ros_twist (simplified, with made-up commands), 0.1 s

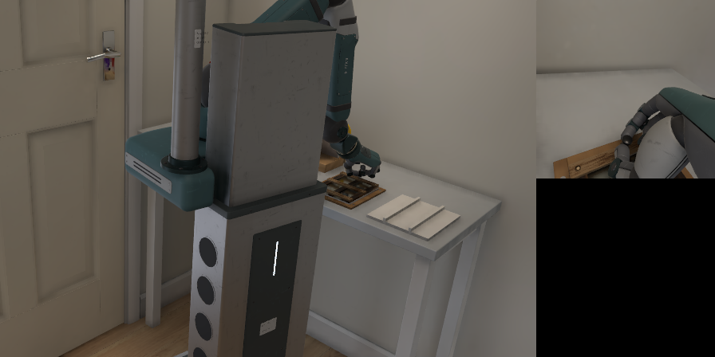R 47 -492 23, 37 -29 -88, -60 -80 2, 1, tips 17 34 107, 19 56 108, 7 44 67. Base. Camera -997 806 681, 68 -62 -39, -64 -76 9

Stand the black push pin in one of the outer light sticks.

twist: {linear: {x: -0.004, y: -0.007, z: -0.010}, angular: {x: 0.00, y: 0.00, z: 0.00}}
gripper: {position: 0.000}
thumb: {thumb_x: 0.000, thumb_y: 0.000, thumb_z: 0.000}
index: {index_x: 0.000, index_y: 0.000, index_z: 0.000}
middle: {middle_x: 0.000, middle_y: 0.000, middle_z: 0.000}
cmd_vel: {linear: {x: 0.000, y: 0.000}, angular: {z: 0.00}}
